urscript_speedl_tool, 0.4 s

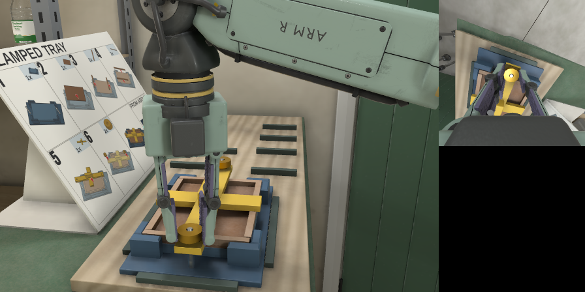R -39 241 417, -1 100 1, -99 0 -16, 27. Base. Camera 326, -1 33 94, 100 2 0

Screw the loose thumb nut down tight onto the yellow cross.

speedl(in_tool([0.001, 0.000, 0.000, 0.01, 0.01, 0.94]), a=5)
rq_move(254)
set_base([0.000, 0.000, 0.000])
